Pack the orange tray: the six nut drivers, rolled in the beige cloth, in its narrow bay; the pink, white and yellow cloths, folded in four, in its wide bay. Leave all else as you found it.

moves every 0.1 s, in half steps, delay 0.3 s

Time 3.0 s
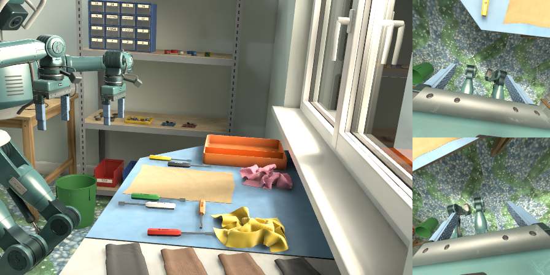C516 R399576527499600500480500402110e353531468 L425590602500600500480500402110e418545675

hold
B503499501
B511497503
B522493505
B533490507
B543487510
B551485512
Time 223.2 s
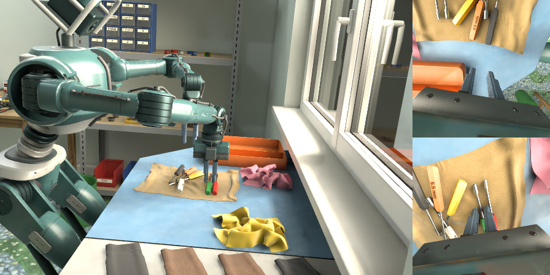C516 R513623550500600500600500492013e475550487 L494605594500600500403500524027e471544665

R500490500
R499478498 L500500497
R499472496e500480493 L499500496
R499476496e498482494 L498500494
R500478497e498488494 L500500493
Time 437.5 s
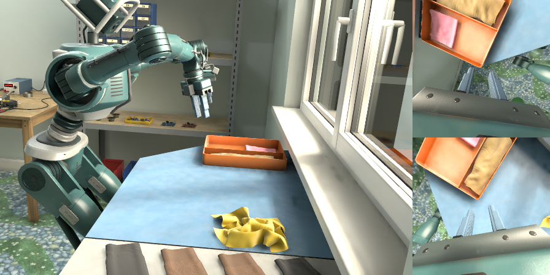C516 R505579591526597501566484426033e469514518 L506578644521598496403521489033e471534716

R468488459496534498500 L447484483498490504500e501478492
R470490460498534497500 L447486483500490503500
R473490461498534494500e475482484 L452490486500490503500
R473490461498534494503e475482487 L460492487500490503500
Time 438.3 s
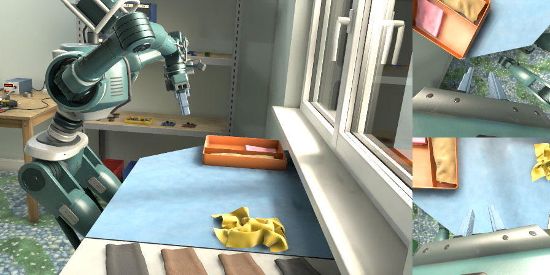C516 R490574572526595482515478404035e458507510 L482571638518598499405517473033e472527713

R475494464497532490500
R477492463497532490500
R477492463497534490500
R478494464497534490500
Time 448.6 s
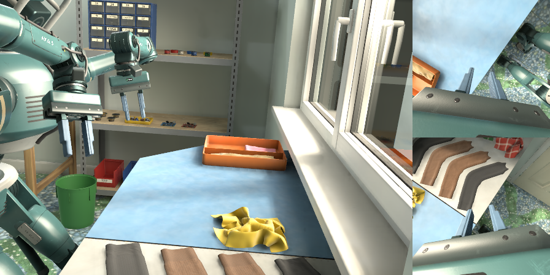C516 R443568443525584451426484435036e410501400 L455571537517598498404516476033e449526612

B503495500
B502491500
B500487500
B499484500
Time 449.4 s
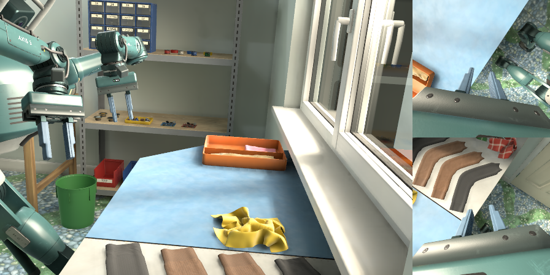C516 R435568436525584451426484435036e402501394 L447571530517598498404516476033e441526606

B500469500
B500467501
B500465501
B500464501
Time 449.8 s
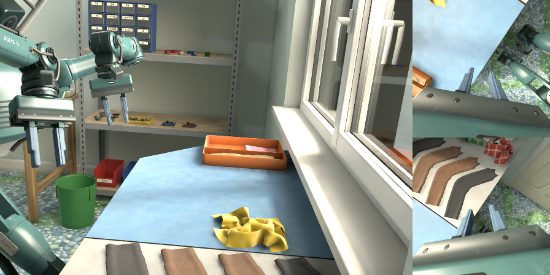C516 R434568424525584451426484435036e401501383 L446571518517598498404516476033e440526595

B500463500
B500462500
B500462501
B500463501
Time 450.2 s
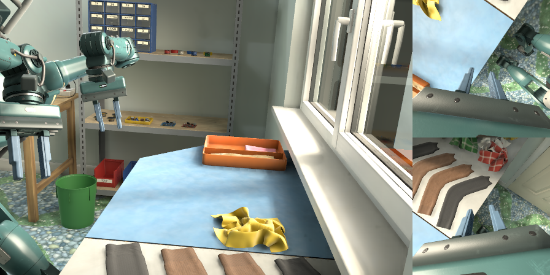C516 R432568408525584451426484435036e400501367 L444571503517598498404516475033e438526580

B500463500
B500463500
B500465501
B500467501
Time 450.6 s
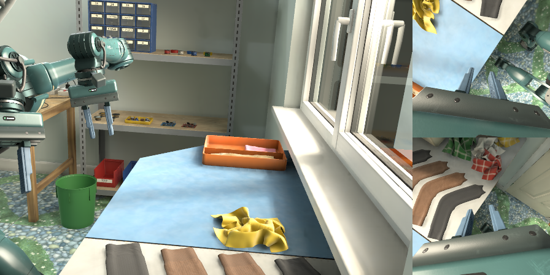C516 R431568392525584451426484435036e398501351 L443571486517598498404516475033e436526563

B500469500
B500471500
B500473501
B500476501
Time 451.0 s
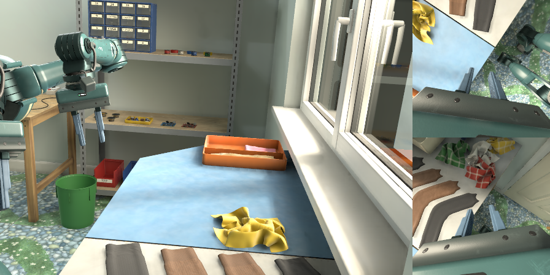C516 R429568377525584451426484434036e397501335 L441571471517598498405516475033e434526548

B500480500
B500483500
B500486500
B500490500
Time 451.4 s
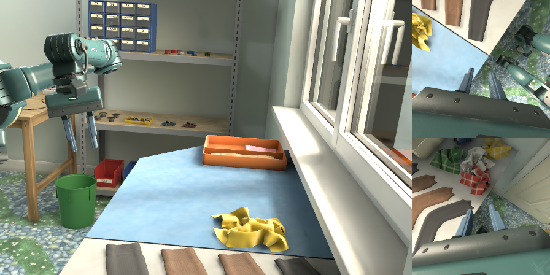C516 R428568366525584452426484434036e396501323 L440571461517598498405516475033e433526536

B500494500
hold
hold
hold
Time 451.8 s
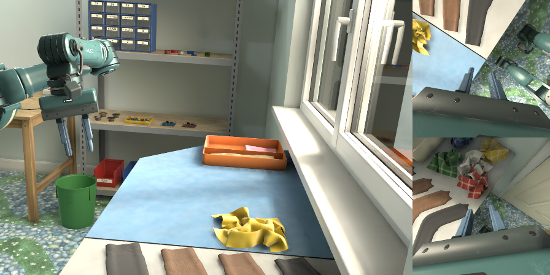C516 R428569360525584452426484434036e395501317 L440571454517598498405516475033e432526529

R507504482500488507500
R515506463501474517500
R517508457503470520500
R517508459502470519500
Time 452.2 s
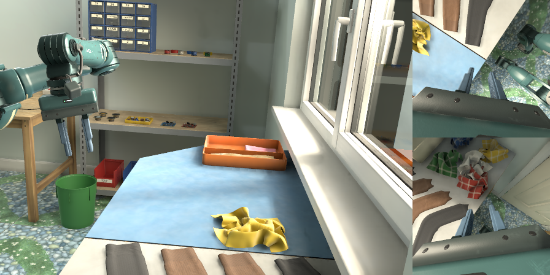C516 R428568360525584452426484434036e395501317 L440571454517598498405516475033e432526529

R517510459501468517500
R518510461501468517500
R517510462501468517500
R515510461501468517500
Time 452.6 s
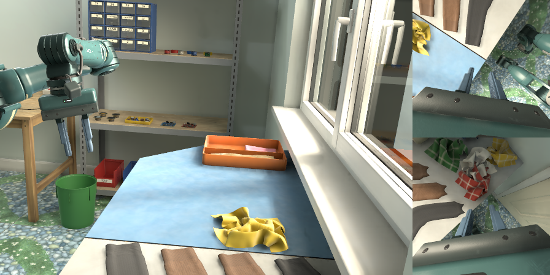C516 R432570350522588459447475419036e389511306 L440571454517598498405516475033e432526529

R517512459502468516500
R518512461502468516500
R517512462501466514500
R514512462502466513500e472526486
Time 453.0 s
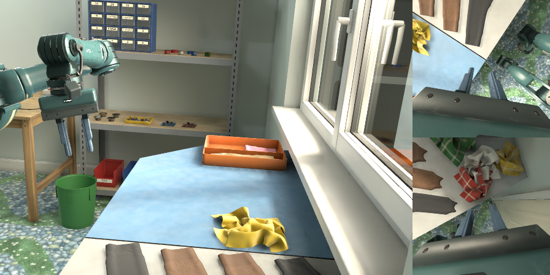C516 R435573341519592465472471408036e382520299 L440571454517598498405516475033e432526529

R514512462502466513500
R517512462502466513500
R517514462502466513500
R515514463503466510500
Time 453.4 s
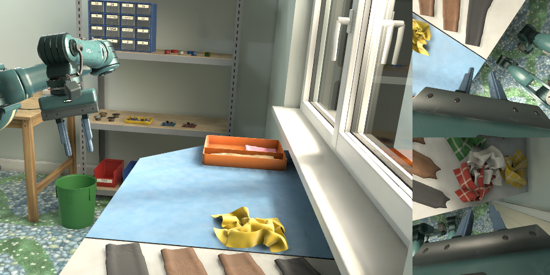C516 R438576333517595472499472404036e376528295 L440571454517598498405516475033e432526529

R513514465503466510500
R513516465501466512500
R513520465501466512500
R513520465502466509500
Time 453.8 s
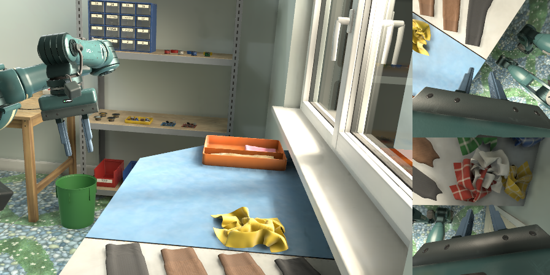C516 R442579324514597479527476407036e373533293 L440571454517598498405516475033e432526529

R513520465503466508500
R513522465504466509500
R512522466503464510500
R512522466502464509500
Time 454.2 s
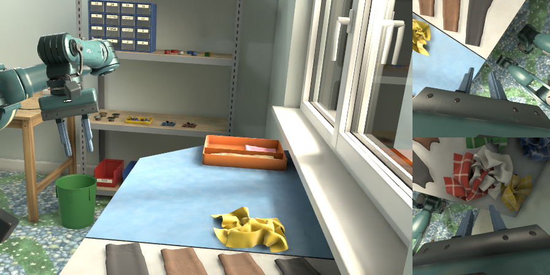C516 R444583316511598484552481416036e371536293 L440571454517598498405516475033e432526529

R513524468503464508500
R512526466505466506500
R512524466505466506500
R512524466504464505500
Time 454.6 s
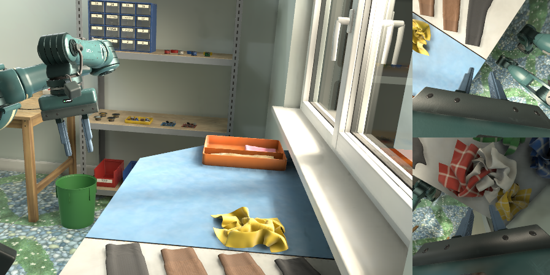C516 R447588309507599490573488433036e371538292 L440571454517598498405516475033e432526529

R513526468504464505500
R511526469505464506500
R510528467505464506500
R510526470505468504500
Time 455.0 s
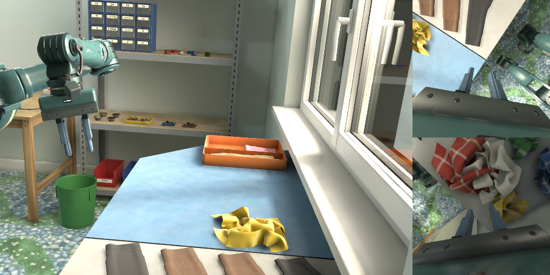C516 R450594301504600495589495455036e373538293 L440571454517598498405516475033e432526529

R505516481503480500500
hold
hold
hold
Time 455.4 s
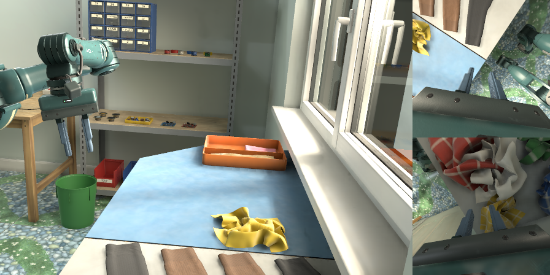C516 R452600295500600500597500478036e376538293 L440571454517598498405516475033e432526529

R502524499498508501500
R503548498498514501497
R503554498500514500500e510516500
R504548499502514499500e507518500
R502546499500512500500e507518500
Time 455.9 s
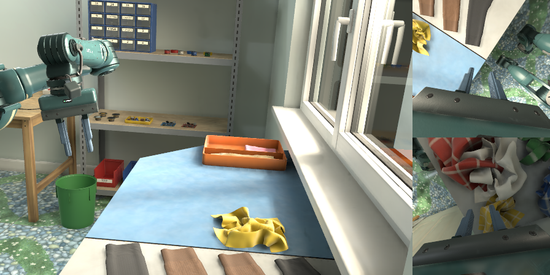C516 R452602294500600500597500477036e377539293 L439571454517598498405516475033e432526529

R502542499500508500500e508510501
R502534499
R502526499
R500524500
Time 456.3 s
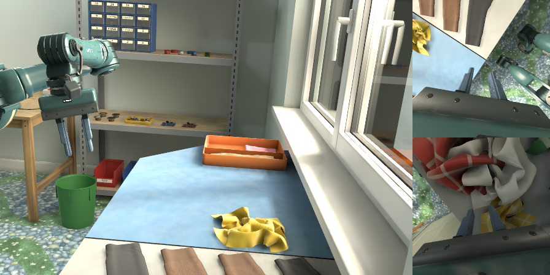C516 R452612294500600500595500468033e379542293 L440571454517598498405516475033e432526529

R500522500
R500518500
R500516500
hold
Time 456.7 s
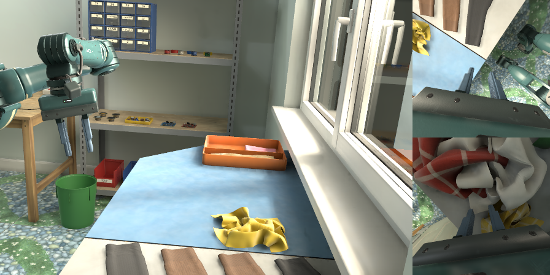C516 R453619294500600500594500465033e380543293 L440571454517598498405516475033e432526529

R500502500
hold
hold
R500502500
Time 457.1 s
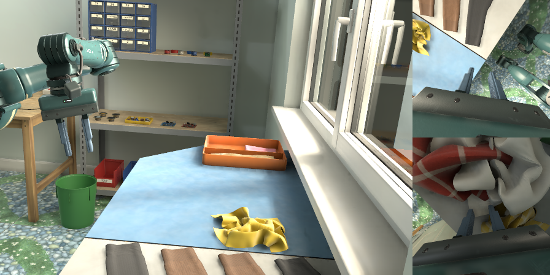C516 R452623294500600500594500465033e381544294 L440571454517598498405516475033e432526529

R500506500
hold
hold
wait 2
R500502500
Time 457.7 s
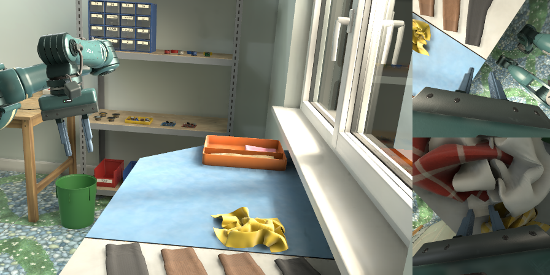C516 R452624294500600500594500466033e381544294 L440571454517598498405516475033e432526529

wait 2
R500502500500500500495
R498502501500500500490
R498500501500500500490
R497500500500500500495
R497502500
R498502501500500500493
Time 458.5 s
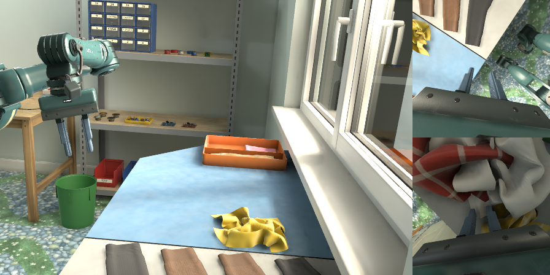C516 R452624294500600500594500466023e381544294 L440571454517598498405516475033e432526529

R498502501
R497500502500500500497
R496500501
R497502500500500500497
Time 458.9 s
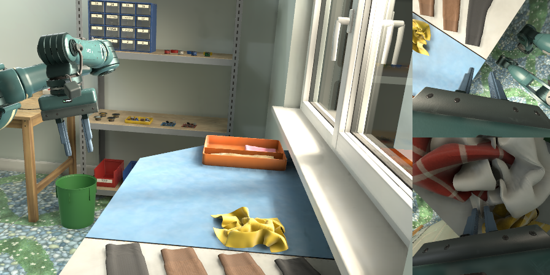C516 R452624294500600500594500466014e381544294 L440571454517598498405516475033e432526529

hold
R498500501500500500495
hold
R498502501
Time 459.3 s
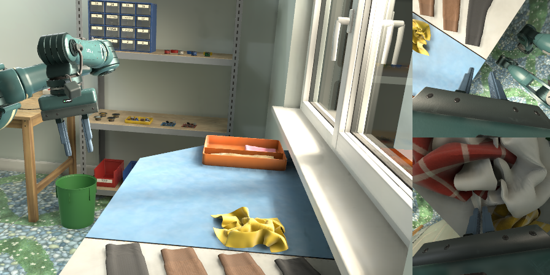C516 R451624294500600500594500466007e380545293 L440571454517598498405516475033e432526529

hold
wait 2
R500488500
R500476500
R502468499
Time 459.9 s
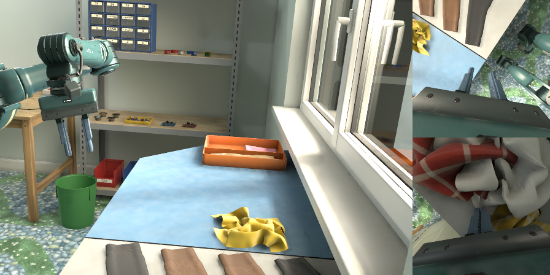C516 R451624295500600500594500466002e380545293 L440571454517598498405516475033e432526529

R503466500
R504460502
R505454504500498500500
R505452504
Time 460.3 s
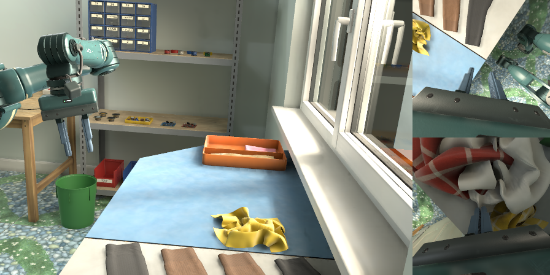C516 R451620294500600500594500466002e378544293 L440571454517598498405516475033e432526529

R506448505500496500500
R508444507501494502500
R510440510501494502500e508480504
R510438510500494500500e508478504
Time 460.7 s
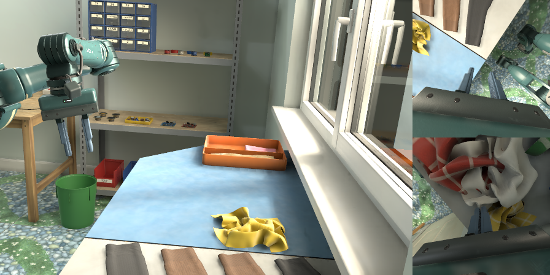C516 R452610295500600500594500467002e378543293 L440571454517598498405516475033e432526529

R509442508500494500500e508482504
R506464505
hold
R500500500
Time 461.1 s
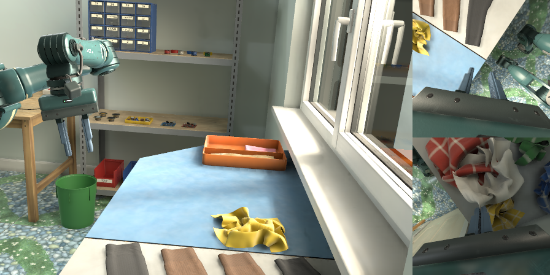C516 R454598297500600500595500470002e379539294 L440571454517598498405516475033e432526529

hold
hold
hold
hold
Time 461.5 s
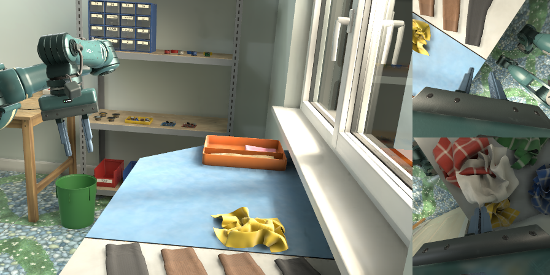C516 R455592297500600500596500472002e380538294 L440571454517598498405516475033e432526529

R506466505500498497500
R514432509501496494500
R518420514501496494500
R515422516501496494500
R513422517501496494500
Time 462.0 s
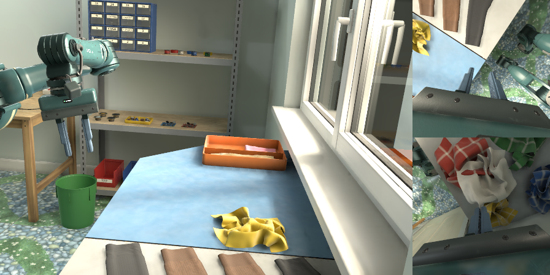C516 R456587298501600501596499473002e380537294 L440571454517598498405516475033e432526529

R512424519502496493500e510470510
R511426522502494493500
R508426524502494493500
R505426526501496492500
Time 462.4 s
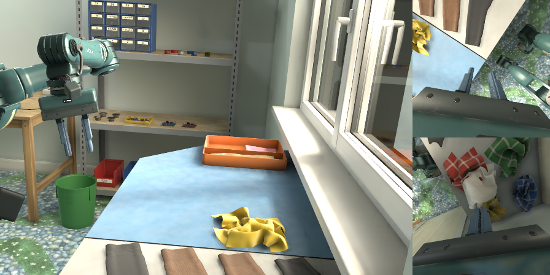C516 R460570302506600501597495476002e383533295 L440571454517598498405516475033e432526529

R502426529501496492500
R499422536501494492500
R500422540503494490500e505464514
R500428543503494490500
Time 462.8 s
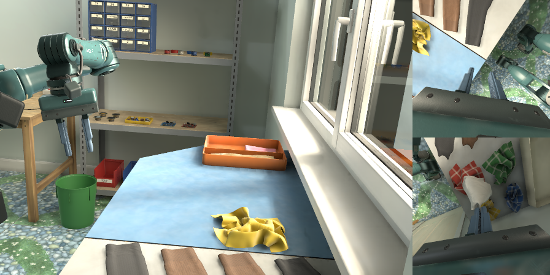C516 R461553307512599503597489479002e385527298 L440571454517598498405516475033e432526529

R497438545501494492500
R498458550500494493500
R497476555499496496500
R498488560500496497500
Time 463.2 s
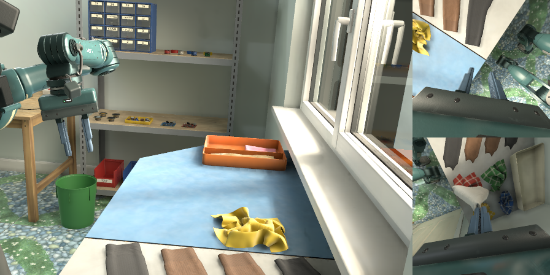C516 R462538315518598505597483483002e386520300 L440571454517598498405516475033e432526529

R497494562499496498500
R497498568499496498500
R496500571499498498500e510482513
R495498572499498498500e511478517
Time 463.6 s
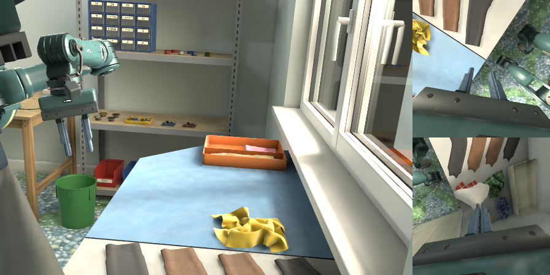C516 R461532328522597505597479486002e388516302 L440571454517598498405516475033e432526529

R494498575499496498500e515478519
R494500578497496500500
R495498579497498500500
R495498582497498500500
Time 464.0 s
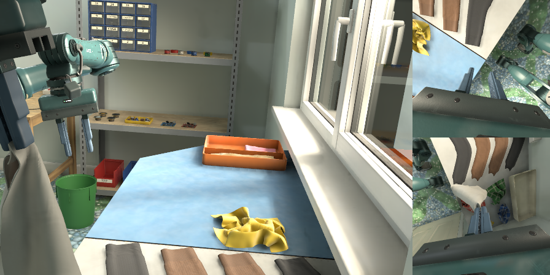C516 R460531344523597504597478489002e390513306 L439571454517598498405516475033e432526529

R494498585497498500500e525470536
R493500586496498498500e524466542
R492500589496498498500e525468546
R493498590497498500500e530468553
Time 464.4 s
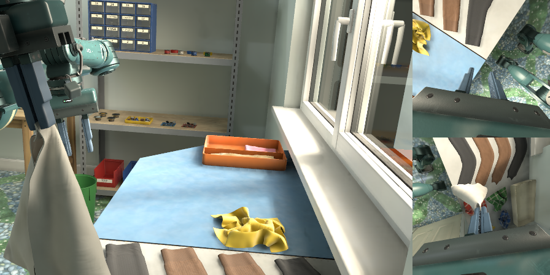C516 R459531362523597502597477491002e396508311 L440571454517598498405516475033e432526529

R493498586497500500500e530470555
R496500554e517482535
R499500518
hold
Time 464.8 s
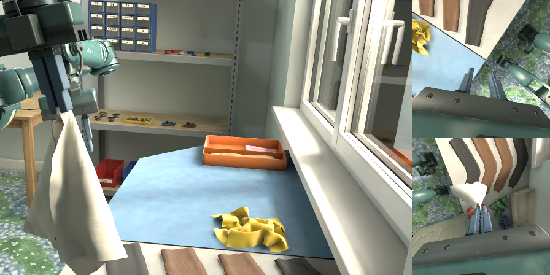C516 R458531382524597499597476493002e402500322 L440571454517598498405516475033e432526529

R500500497500498500500
hold
hold
hold
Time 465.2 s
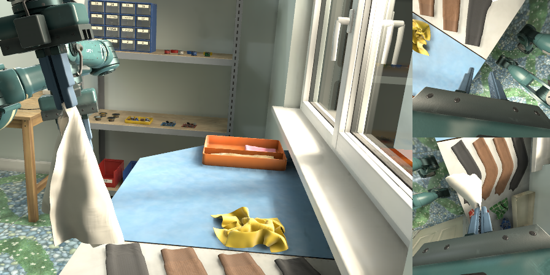C516 R457531386524597499597476492002e404498326 L440571454517598498405516475033e432526529

hold
hold
hold
hold
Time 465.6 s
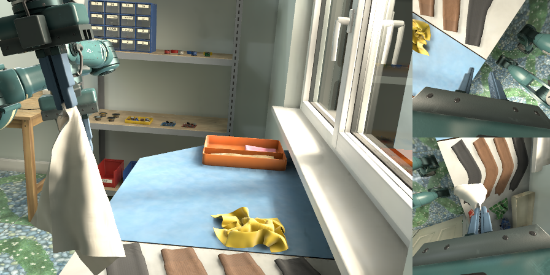C516 R457531386524597498597476493002e404498326 L440571454517598498405516475033e432526529

hold
hold
hold
hold
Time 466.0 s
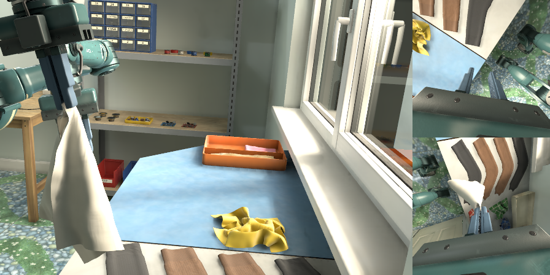C516 R457531386524597498597476493002e404498326 L440571454517598498405516475033e432526529

hold
hold
hold
hold
